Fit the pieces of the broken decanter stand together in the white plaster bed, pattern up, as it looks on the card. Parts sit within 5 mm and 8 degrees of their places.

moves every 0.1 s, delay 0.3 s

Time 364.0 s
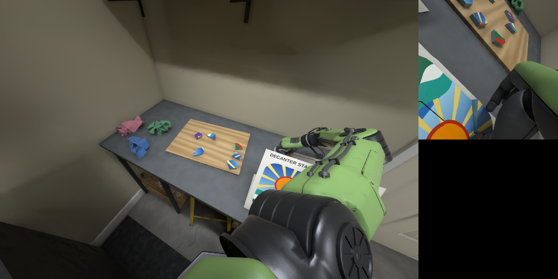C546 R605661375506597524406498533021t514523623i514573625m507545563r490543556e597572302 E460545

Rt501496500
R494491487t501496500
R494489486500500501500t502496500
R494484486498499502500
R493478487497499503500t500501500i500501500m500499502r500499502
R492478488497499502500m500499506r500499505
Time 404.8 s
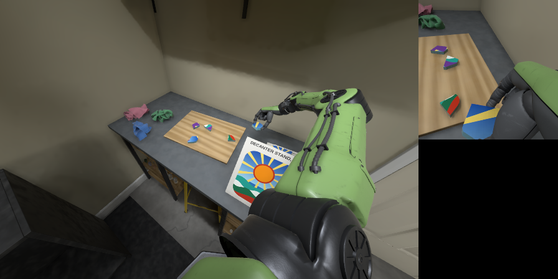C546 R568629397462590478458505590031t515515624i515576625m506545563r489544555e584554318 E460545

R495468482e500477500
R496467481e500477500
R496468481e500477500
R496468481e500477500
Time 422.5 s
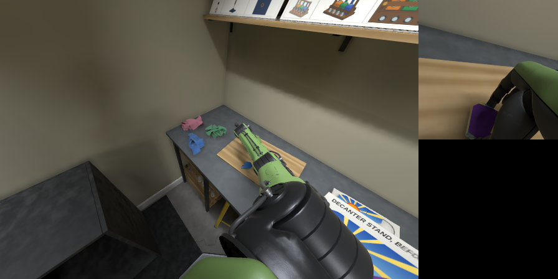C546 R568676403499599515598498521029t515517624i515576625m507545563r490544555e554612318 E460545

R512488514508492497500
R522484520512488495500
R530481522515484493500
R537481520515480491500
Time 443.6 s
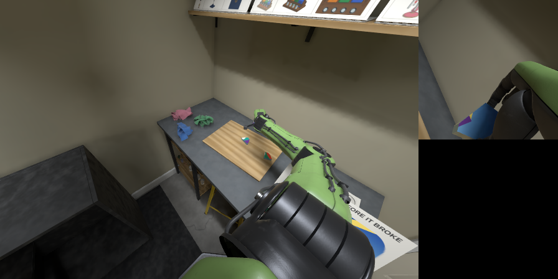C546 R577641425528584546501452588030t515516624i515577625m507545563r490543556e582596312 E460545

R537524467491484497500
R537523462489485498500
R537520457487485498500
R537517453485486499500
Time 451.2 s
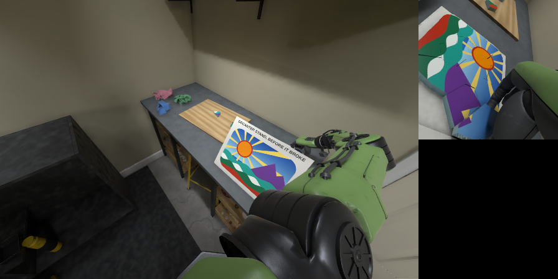C546 R626658376511599508442500581031t514515624i515576625m507545563r490543556e599575304 E460545

hold
R495500499
R495501499
hold
R495501499499500500500
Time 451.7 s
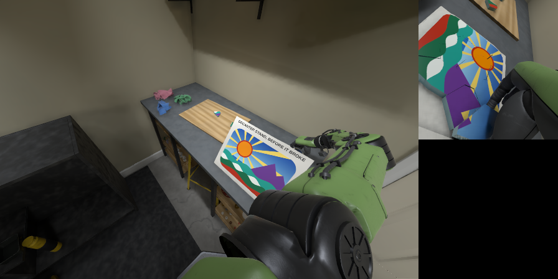C546 R625658377511599508442500581031t514514624i515575625m507545563r490543556e599575304 E460545

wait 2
R495501499500500501500
R495501499500501501500
R495501499i501493500
R495501499499500500500
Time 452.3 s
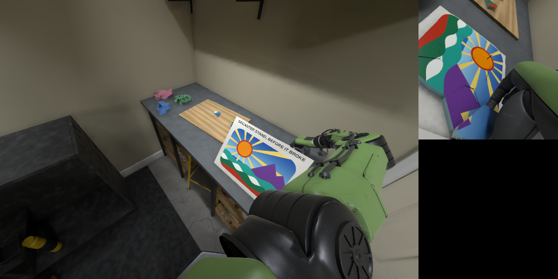C546 R625658377512599507442501582031t514513624i515575625m507545563r490543556e599574305 E460545

hold
Rt503515498
R498500499500500500500
hold
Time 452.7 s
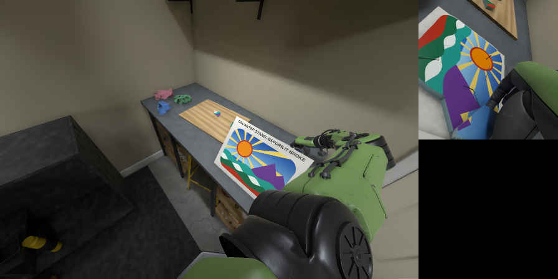C546 R625658377511599508443500582031t513513624i515574625m507545563r490543556e599575305 E460545

hold
hold
R498499498
hold
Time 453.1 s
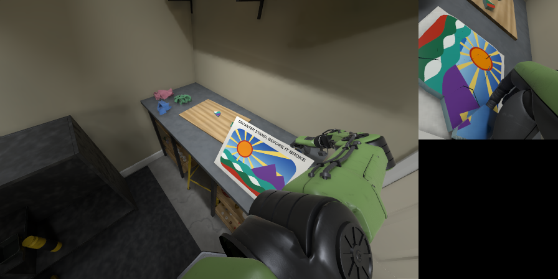C546 R625658377511599508443500582031t514513624i516575625m507545563r490543556e599575304 E460545

hold
hold
R498499498t503514499
hold
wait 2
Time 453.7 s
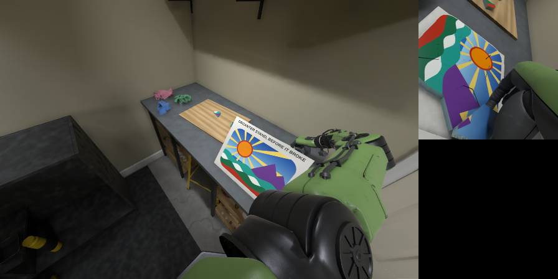C546 R626658377511599507443500582031t514514624i516575626m507545563r490543556e599575304 E460545

hold
Rt502507499i500495499
Rt500501500i500499500
Rt500499500i500501500
Rt500497500i500503500
Rt500497500i500504500
Rt500496500i500506500m500499502r500499502
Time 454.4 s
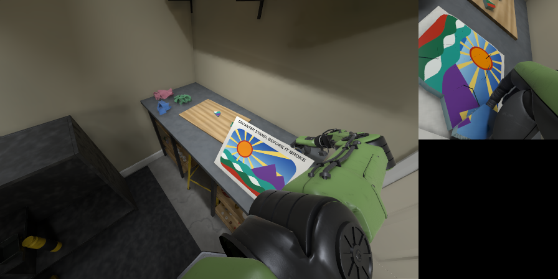C546 R626658377511599507443500582032t515514624i516577626m507545563r490543556e599575304 E460545

Rt501499500i500504500m500499506r500499505
Rm500500507r500497506
R497498498500500500500t500501500m500500506r500498506
R495497498499500501500m500500506r500499505
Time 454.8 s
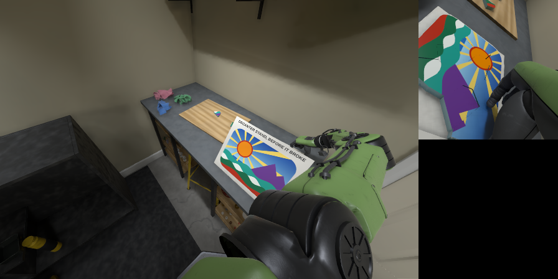C546 R626658377511599507443500582038t514510624i516582626m507544564r490542557e599574304 E460545

R494493499498500502500r500500504
R496488498497499503500i499500500
R498486498
Rm500500501
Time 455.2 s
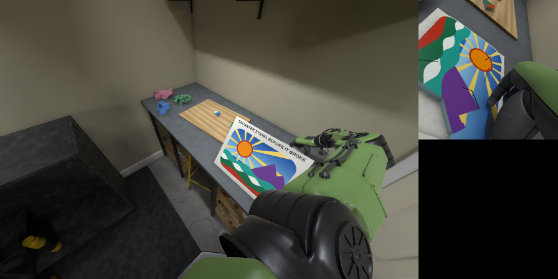C546 R625658377510599506443500582038t515511624i516583626m507544572r490540564e599574304 E460545

hold
R497499497500500500500
hold
R498497497
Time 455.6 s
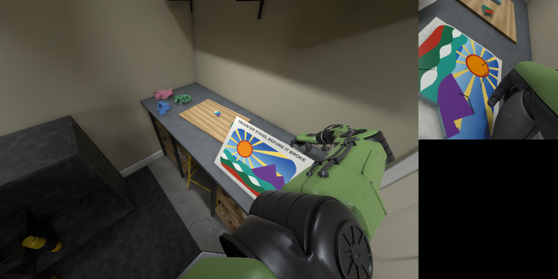C546 R625654377507600504442501582038t515511624i515583626m507544574r490540566e598573306 E460545

R498491497e500492500
R498484497e500484500
R497480497e500480500
R497484497e500485500
hold
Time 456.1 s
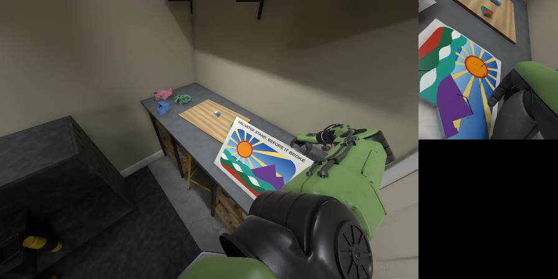C546 R625654377507600504442501582038t515511624i515583626m507544574r490540566e598574306 E460545

hold
hold
hold
hold
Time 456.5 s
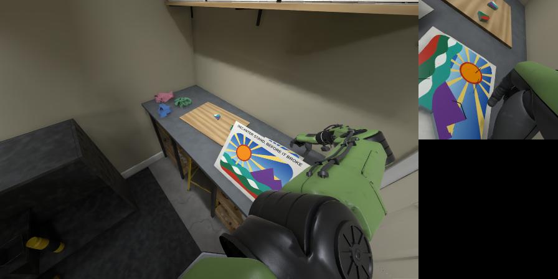C546 R624654377507600504442501582038t515511624i515583626m507544574r490540566e599573306 E460545

B501500500
B506500500
B516500500
B528500500
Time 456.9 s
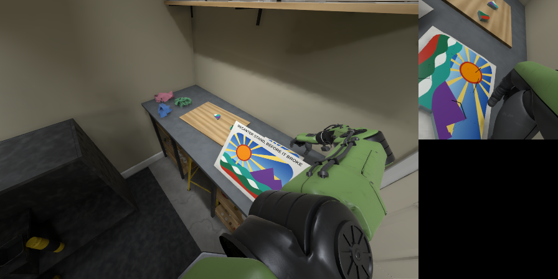C546 R624654377507600504442501582038t515511624i515583626m507544574r490540566e598573306 E460545

B539500498
B548500497
B556500497
B563500498
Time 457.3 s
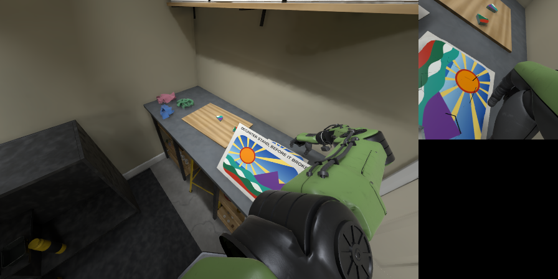C546 R624654377507600504442501582038t515511624i515583626m507544574r490540566e598573305 E460545

B568500499
B570500500
B571500500
B570499500
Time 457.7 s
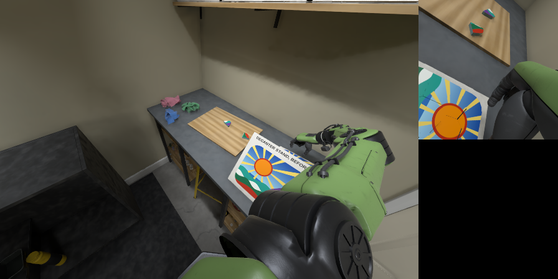C546 R624654377507600504442501582038t515511624i515583626m507544574r490540566e600573304 E460545

B567499500
B562500501
B555500503
B547500502
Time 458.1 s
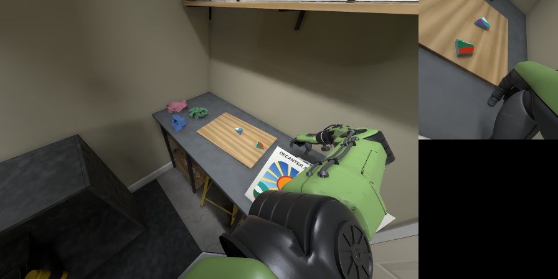C546 R625654377507600504442501582038t515511624i515583626m507544574r490540566e601573304 E460545

B537500500
B526500501
B515500500
hold
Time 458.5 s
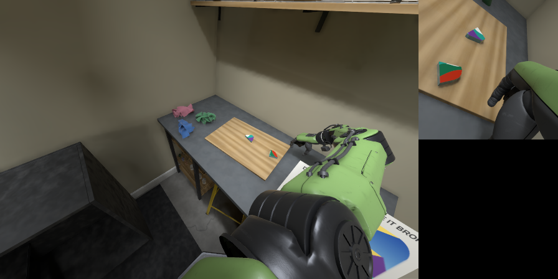C546 R625654377507600504442501582038t515511624i515583626m507544574r490540566e600573304 E460545

hold
hold
hold
hold
